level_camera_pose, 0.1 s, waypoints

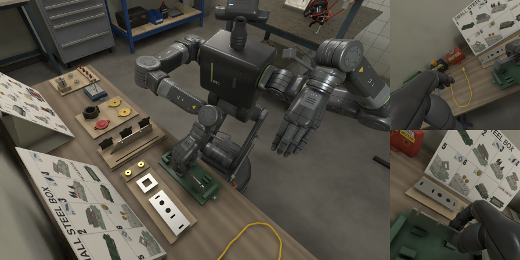R -7 679 411, -3 100 -8, -79 -8 -61, 0, tips 16 39 124, 24 52 126, 6 54 125, -10 43 56, -22 42 51. L 263 439 385, 0 100 0, 60 0 80, 96, tips 15 12 123, 21 -106 124, 4 -106 125, -13 -107 122, -28 -104 102. Base. Camera 1598, 3 75 67, 100 -4 0
R498670353497600492421492439000t500500500i500500500m500500500r500500500l500500500 L566610346500600500560500580096t500500500i500500500m500500500r500500500l500500500 B500500500

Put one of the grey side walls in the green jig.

R499672353494600495422492438000t503514495i498492497m500495497r500499501
